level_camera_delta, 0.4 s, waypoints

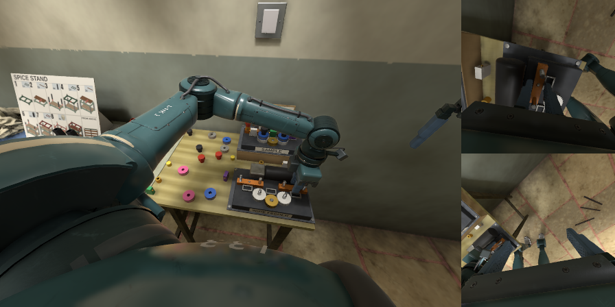R 458 216 226, 0 100 0, 81 0 -58, 110. L 209 417 286, 0 100 1, -16 1 -99, 24. Base. Camera 479, 0 69 72, 100 0 0

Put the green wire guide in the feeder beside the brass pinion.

R501500500 L480450500500501500500 B500500500
